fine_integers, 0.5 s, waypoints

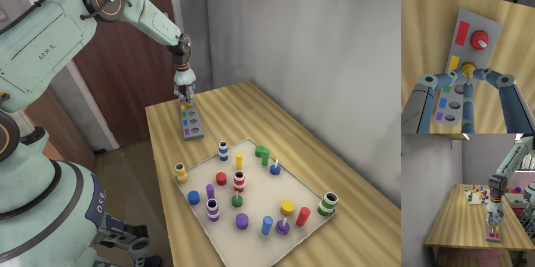R 468 417 63, 0 2 -100, 94 -35 -1, 20, tips 0 -18 147, 15 9 147, -16 9 146. Base. Camera 328 -394 551, 16 74 -66, 95 -30 -11
46806,41692,6255,-25647,-17868,-158,1992,0,-1818,14661,1521,906,14680,-1561,895,14631,0,0,0

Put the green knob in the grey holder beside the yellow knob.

46735,37129,9607,-25764,-17625,-72,2000,0,-1850,14658,1514,917,14675,-1611,932,14632,-12,-21,0
